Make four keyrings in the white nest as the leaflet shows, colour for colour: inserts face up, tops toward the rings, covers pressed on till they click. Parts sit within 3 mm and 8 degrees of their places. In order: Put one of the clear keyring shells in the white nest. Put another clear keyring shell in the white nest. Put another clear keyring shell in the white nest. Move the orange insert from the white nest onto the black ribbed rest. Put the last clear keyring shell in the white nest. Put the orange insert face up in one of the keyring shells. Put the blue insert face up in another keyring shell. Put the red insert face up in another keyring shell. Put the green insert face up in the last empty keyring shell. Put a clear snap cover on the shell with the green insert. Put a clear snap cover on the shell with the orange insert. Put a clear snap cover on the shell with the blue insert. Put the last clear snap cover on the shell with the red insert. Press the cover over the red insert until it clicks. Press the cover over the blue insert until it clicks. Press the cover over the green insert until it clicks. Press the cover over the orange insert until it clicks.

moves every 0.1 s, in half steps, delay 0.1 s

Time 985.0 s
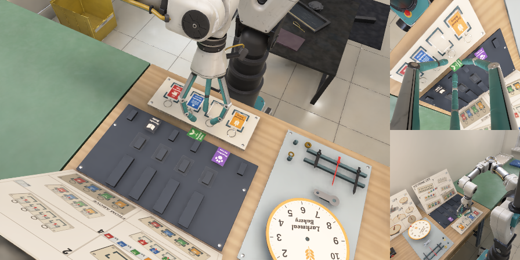C560 R514651350499598480497480402042t500473700i524513699m476513699e433567390

R530502528519412524500
R529504525522414521500
R529506525526414518500
R527508525526418516500
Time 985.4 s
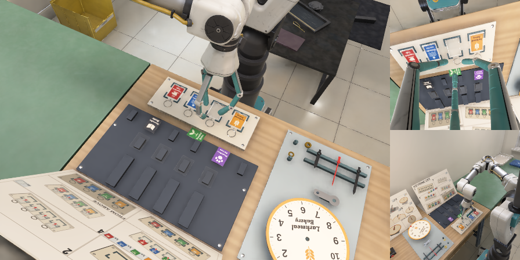C560 R519652355494599488547493412042t500473700i524513699m476513699e439566382

R526510522528424512500
R523514519526434509500
R520516516523446506500
R515518512520458503500e522514480
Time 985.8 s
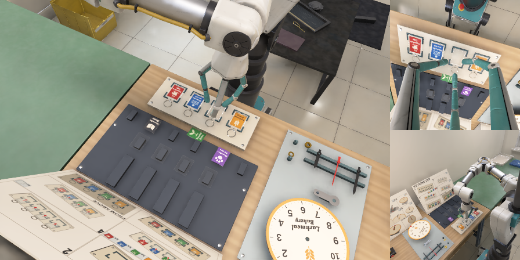C560 R522654359489599500579509439042t500473700i524513699m476513699e445568376

R512518509515470501500
R509514505
R505510504504492501500
hold
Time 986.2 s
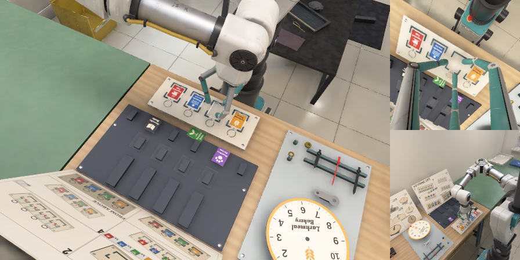C560 R524657361488599506588514454042t500473700i524513699m476513699e447569374

hold
hold
R502490501498506499500t500497500i502501500m498502500
R500482500496514501500t500495500i504503500m496503500
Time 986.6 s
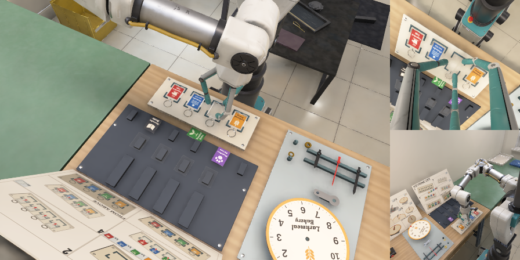C560 R524658361487599506588514455042t500473700i524513699m476513699e448569374

R499474497491530501500
R498472495486546503500
R496474492480566503500
R493478491474582501500
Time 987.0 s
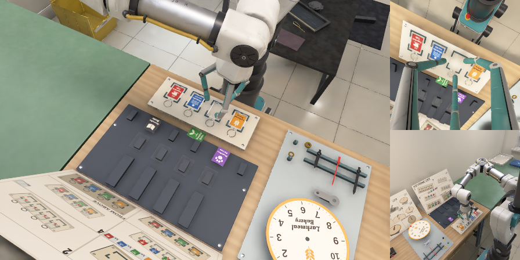C560 R523654360487599503578512439051t500468700i528516699m473516699e447566375

R491482490471596498500
R489484490469606497500e482478519
R490486488468610495500e485476518
R490490486469612491500e489478517
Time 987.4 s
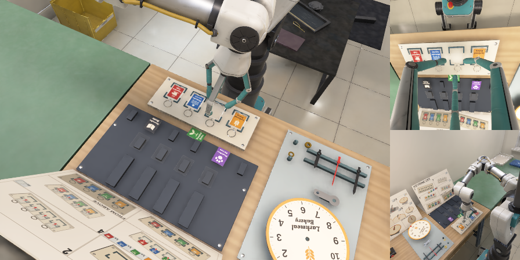C560 R521651357487599494535499406052t500468700i528516699m472516699e445562378

R490492486468614488500e483490517
R490494488469614485500e488494517
R490496486470614483500
R490496486471612481500
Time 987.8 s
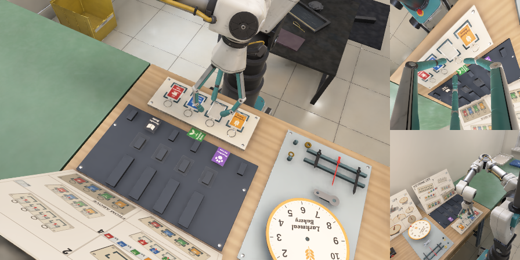C560 R519650355487598484471481406052t500468700i528516699m472516699e443560380

R490498486471612479500
R490500486472612477500
R490500486473612475500
R490502486473610475500
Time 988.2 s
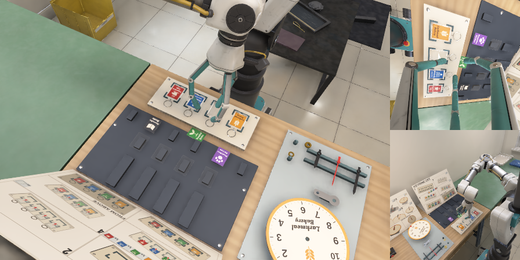C560 R517650351486596477419476447052t500468700i528516699m472516699e441562381

R490502486472610473500e483518511
R490502486472610471500
R488502485473612469500
R488502485475612468500
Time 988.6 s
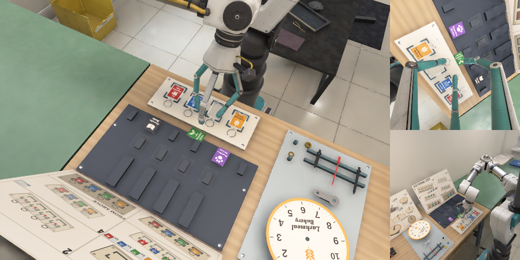C560 R515650349485595471401487509052t500468700i528516699m472516699e439566382

R490504486476610466500
R491506484476610466500
R490506486476610466500e486536510
R488508485476610466500e486536510
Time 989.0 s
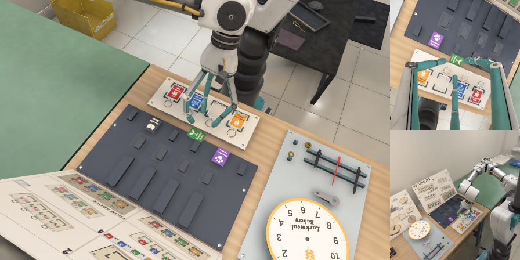C560 R512651346484594468426510566052t500468700i528516699m472516699e437572383

R489508483477610464500
R489510483477608464500
R491510484479604465500
R492510487480598467500
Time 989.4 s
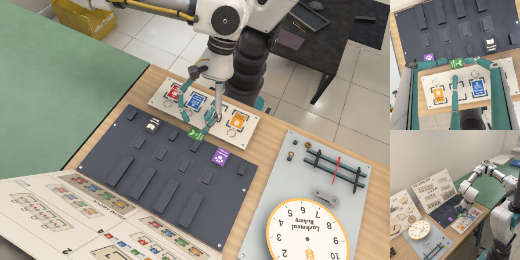C560 R510653343483593466482531593052t500468700i528516699m472516699e436579384

R494510487483584470500
R493510489487572476500e495532509
R495510492490554481500
R498508495492540487500
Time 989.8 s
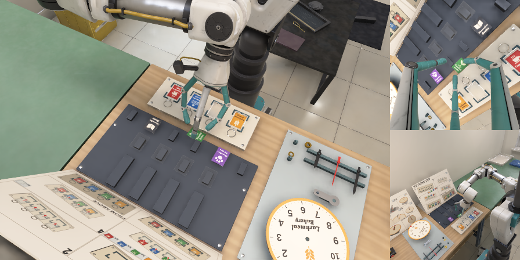C560 R508655341482593466532538587052t500468700i528516699m472516699e435585385

R501508498495524492500
R501504498497512497500
R503502499
hold
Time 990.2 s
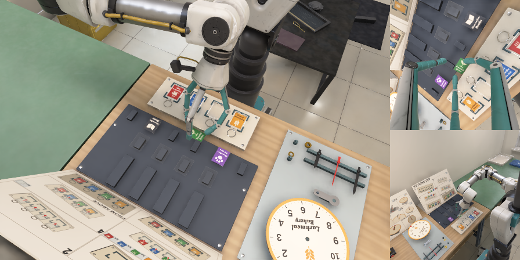C560 R508656340482592466546538580052t500468700i528516699m472516699e435587386

hold
hold
R504508501
R504516501499498502500
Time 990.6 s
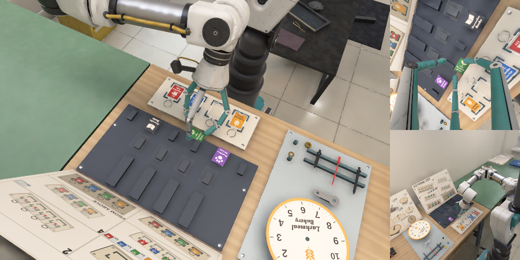C560 R508657340482592466546538580052t500468700i528516699m472516699e435587386

R504524501
R504526501
R504524501
R502520501
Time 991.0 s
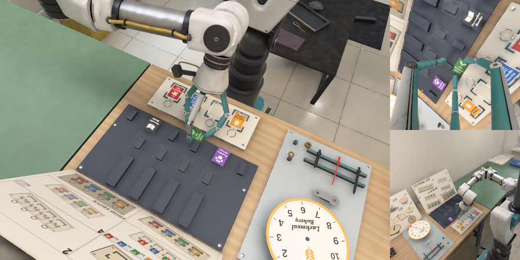C560 R508661340482592466545539580052t500468700i528516699m472516699e436590385

R502512501
hold
hold
hold
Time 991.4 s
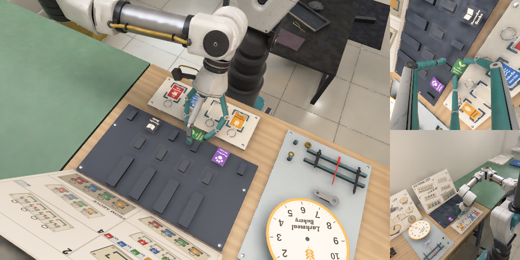C560 R508663340482592466545539580051t500468700i528516699m472516699e436591386

hold
R502500501t500505500i496498500m504497500
hold
Rt500501500i500499500m500499500
Rt500503499i495497499m505498499
Rt500503499m505498499
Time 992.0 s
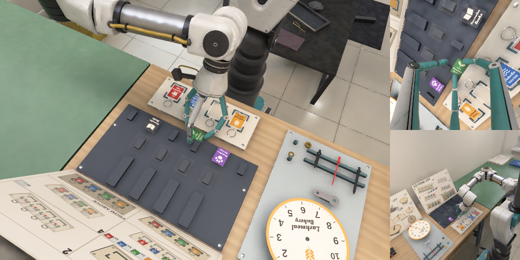C560 R508663340482592466545539580046t500471700i526515699m474514700e435591386

hold
hold
Rt500499501i499501501m501500501
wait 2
Rm501501500
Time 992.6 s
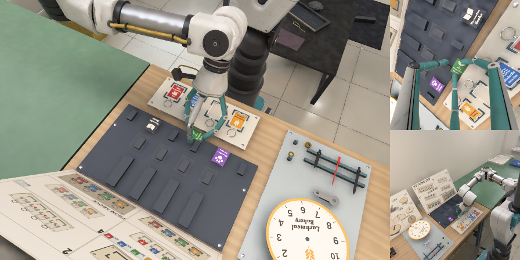C560 R508663340482592466545539580041t500474700i524513700m476513700e435591386

R503500499
hold
R503498499i499502500
hold
R502498501
Ri498501500
hold
R502496501
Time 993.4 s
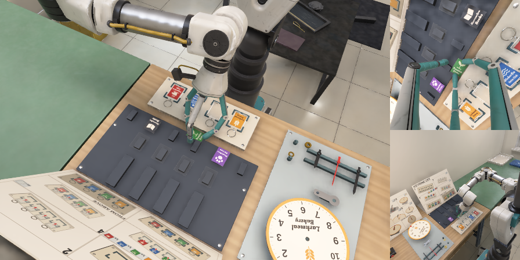C560 R508662340482592466545539580041t500474700i524514700m476514700e435591386

Rm501499500
R502492501m502499500
R504488501
R504480501i499499500
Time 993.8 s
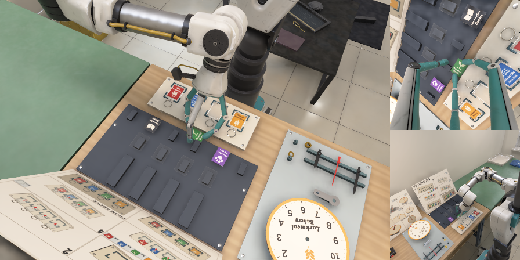C560 R508662340482592466545539580041t500474700i523515700m477514700e435591386

R504474499
R503472499
R502476501
R502480501i501500500m499500500
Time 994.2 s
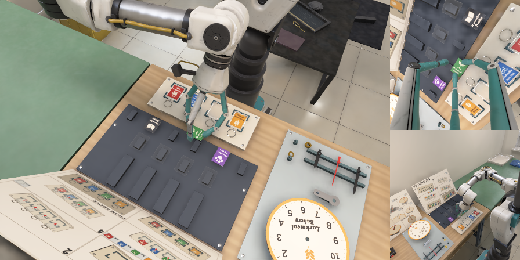C560 R508658340482592466545539580040t500474700i522514700m478513700e435589385

hold
R502492501
hold
hold
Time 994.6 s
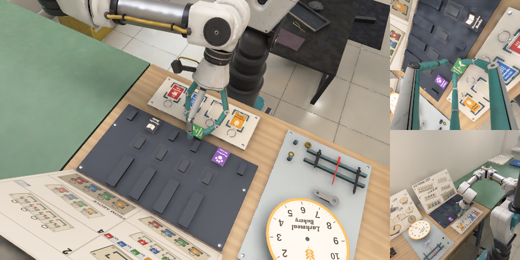C560 R508656340482592466545539580041t500474700i523514700m477513700e435588385

hold
R506494502502494501500
R507490505501488503500
R509486510502480505500
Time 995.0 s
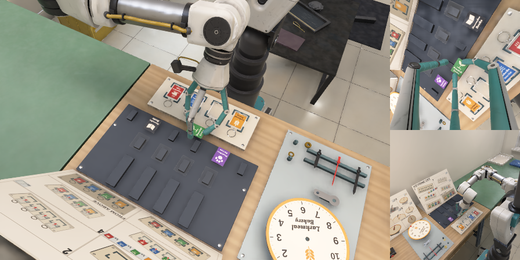C560 R508656340482592466543539582041t500474700i523514700m477513700e435587386

R514486516504470508500
R519486519505460508500e494476506
R522486523507450511500
R525486526510444512500
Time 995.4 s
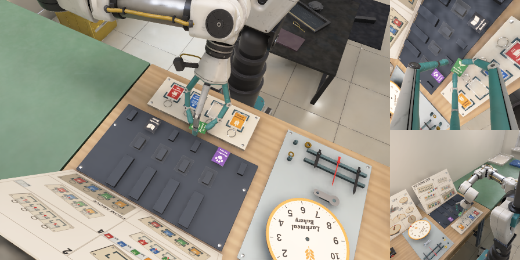C560 R511654343485592465523538589041t500474700i523514700m477513700e435584386

R526488528512438513500
R528490527514436514500
R528492527514434514500
R527492527517434512500
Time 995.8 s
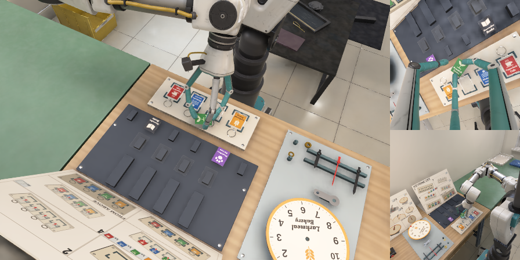C560 R515652347490594467487532594041t500474700i523514700m477513700e435580385

R527494527519434511500
R527496527522434510500e499486502
R527498525523434508500e500488500
R528500523523436506500
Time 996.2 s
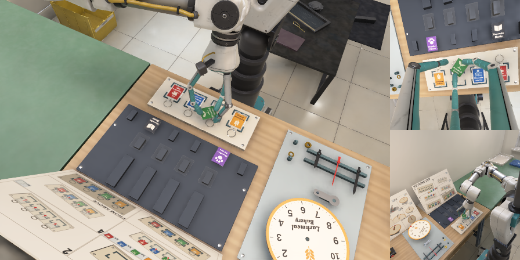C560 R519652352495597475451519585041t500474700i523514700m477513700e436578385

R526502522524436504500
R524506521525438502500
R522510521525442501500
R521514518522450499500
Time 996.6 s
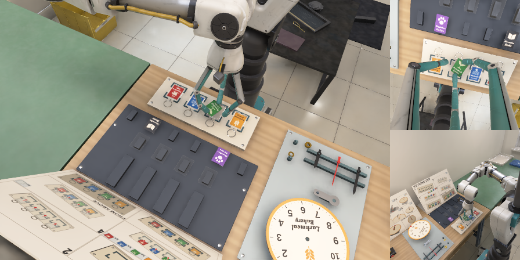C560 R523653357500599488424508564041t500474700i523514700m477513700e437579383

R518516515520460499500
R513518511513470498500
R510520508511480500500
R507516505
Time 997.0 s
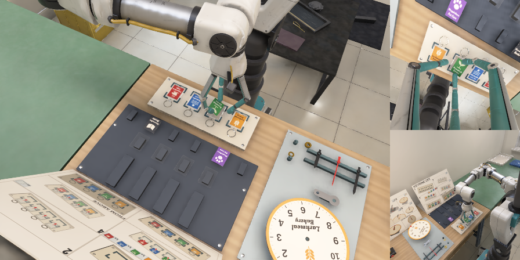C560 R526656359502600498412503548041t500474700i523514700m477513700e438582382

R506510502
R504504501500498500500
hold
R502500501
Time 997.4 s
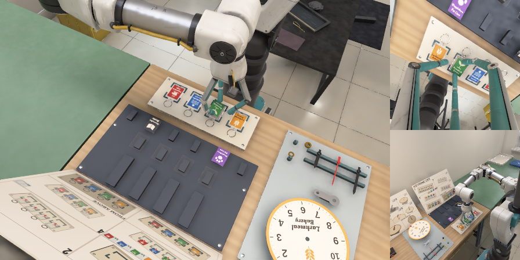C560 R526658360502600499411502546041t500474700i523514700m477513700e439583381

hold
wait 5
R502502501
R503506499500498500500
R503508499
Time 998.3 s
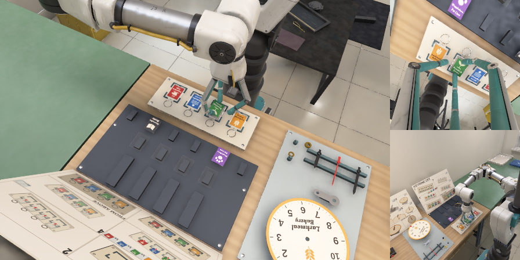C560 R526658360502600499411503546041t500474700i523514700m477513700e439583381

R503506499
R502504501
R503502503
R504502501
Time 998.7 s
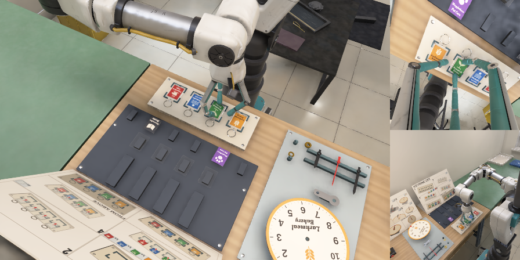C560 R526660359502600499411503545041t500474700i523514700m477513700e438584381

hold
R504500499
R506500500i500499500
R507500498
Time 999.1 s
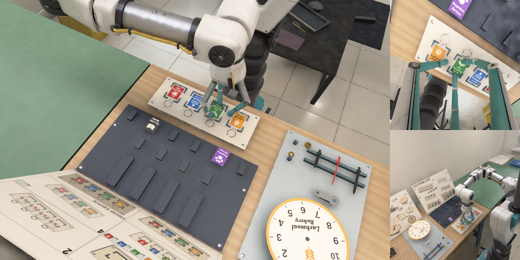C560 R526660359502600499411503545041t500474700i523514700m477513700e439584381

R507500498
hold
Ri500499499m500500499
hold
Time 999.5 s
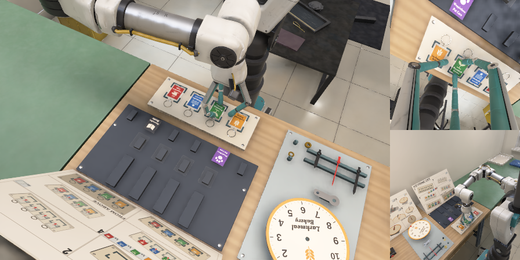C560 R527660359502600499411503545041t500474700i523514700m477513700e439584381

hold
Ri499499500
hold
hold
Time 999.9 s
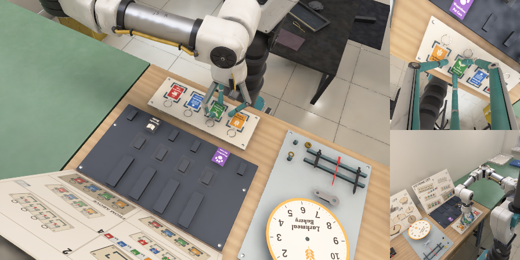C560 R527660359502600499411503545041t500474700i523514699m476513699e439584381

Rt500498500i502501500m498501500
hold
Ri502500500m498501500
Rt500498500i502501500m498501500
Rm498501500
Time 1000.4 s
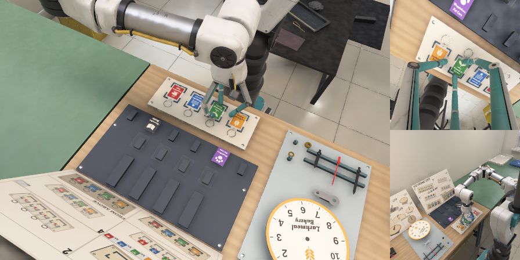C560 R527660359502600499411503545045t500471700i525514699m474514699e439584381

Rt500498500i502501500
Rt500498500i502501500m499501500
Ri502501500m499501500
Rt500498499i502501500m499501500
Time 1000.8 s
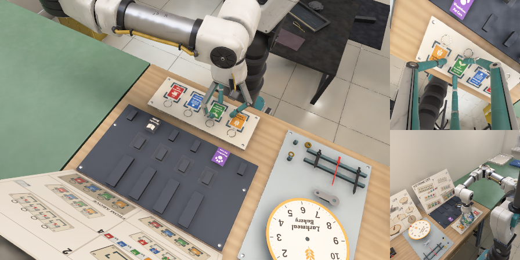C560 R527660359502600499411503545051t500468700i528516699m472516699e439584381

Rt500498500
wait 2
R502490501498498499500t500502500i499499501m501500501
R499480497494496498500t500505499i495497499m505497499
R495470490487486500500t500502500i499499500m501500500
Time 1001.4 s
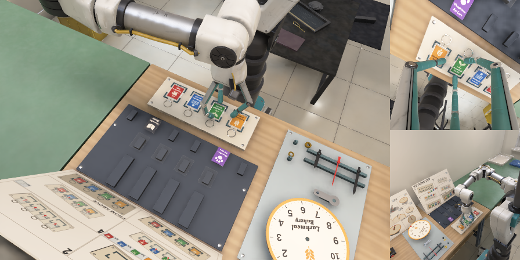C560 R527659359503600498411503544049t500469699i527515699m473516699e439584381

R488464481478476503500
R481464470468462506500m498501501
R473468463463450508500t500499500
R468474454462440512500e462468548
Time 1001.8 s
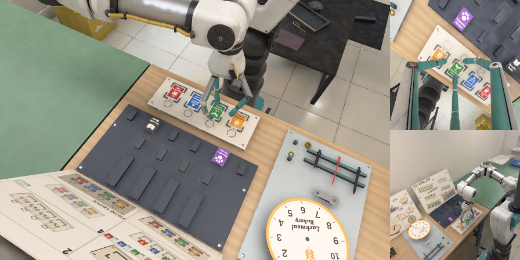C560 R524654354503599483404507526050t500469700i527515699m473516700e435579385

R463480444462432516500
R459484436469426521500
R457490431476424525500
R456492427488422528500
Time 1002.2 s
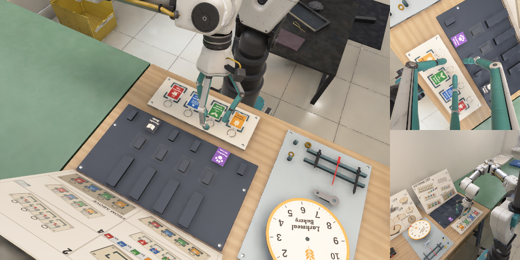C560 R517651343503594466401498485050t500468700i527515699m473516700e430575392

R456496422500422530500
R456498421513422530500
R458502421522424527500
R463504427529428521500
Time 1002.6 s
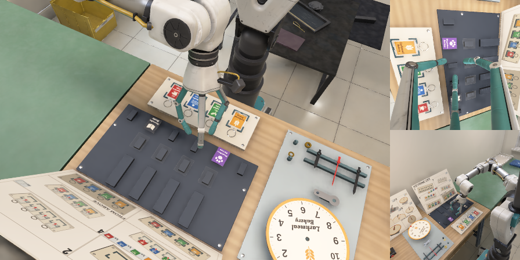C560 R509651330502596472418485444050t500468700i527515699m473516700e430572392

R466506435534436517500
R474508444535446510500
R478510454531456507500
R486510467526466505500
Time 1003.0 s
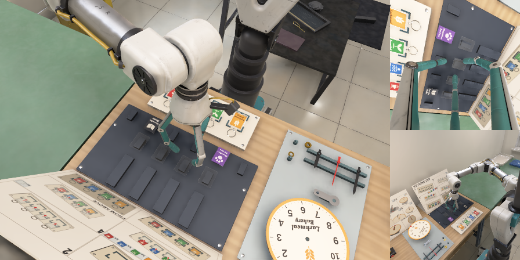C560 R503653321501600491442494419050t500468700i527515699m473516700e436573385

R489510477518476504500
R497508486510486502500
R498506493506492502500
hold
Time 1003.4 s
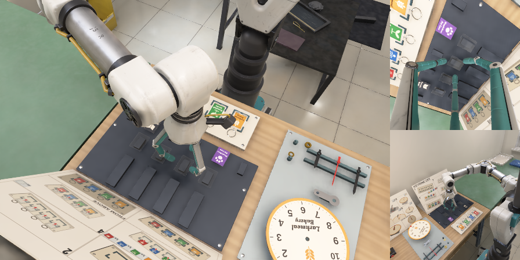C560 R502654318500600500452500412050t500468700i527515699m473516700e439575381

R502500501
hold
hold
R502506501t500501500m501499500
R502514501t500509498i490495498m511494497
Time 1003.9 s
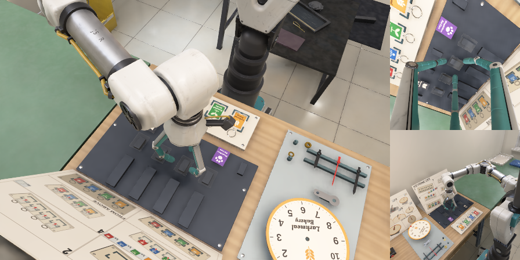C560 R502655318500600500452500412050t500469700i527515699m473516700e439575381

R501524503t500502500i498499500m502499500e497508503
R502528501t500505499i494497499m506496499
R502524501t500498501i502501501m497502501
R502520501
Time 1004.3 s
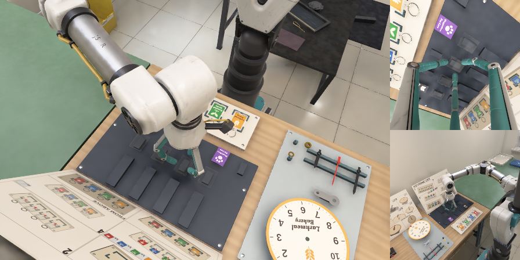C560 R501659319500600501452500412037t500474699i521512698m479512699e439576381

Rm497502501
R502506501
hold
hold
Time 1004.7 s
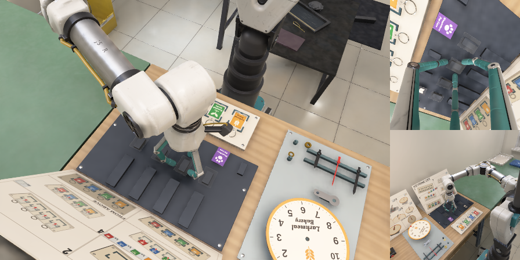C560 R501661319500600500452500412042t500472699i523513699m476514700e439577381

hold
Rt500503500i498499500m502498500
Rt500508500i493496500m507496500
Rt500502500i498499500m502499500
Rt500505498i494496498m507496498
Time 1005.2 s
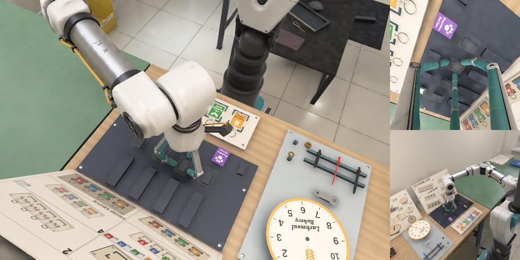C560 R501661319500600500452500412035t500476700i520512700m479512700e439577381

hold
Rt500506499i493496498m508496498
Rt500503500
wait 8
R502496501
R502494501
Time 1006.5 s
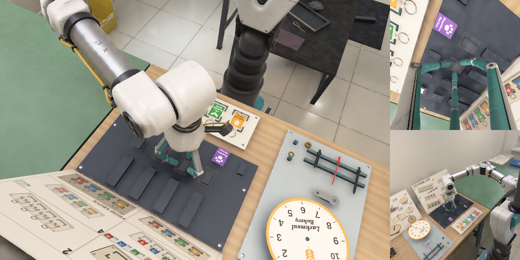C560 R501661319500600500452500412030t500480698i520510699m481510699e439577381

R502488501
R504482501
R504476501
R504472501
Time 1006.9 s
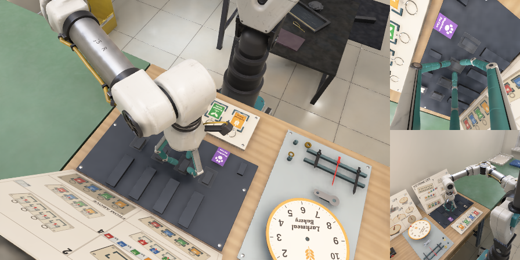C560 R501659319500600500452500412030t500480698i520510699m481510699e439576381

R502472501
R502476501
R502484501
R503490499
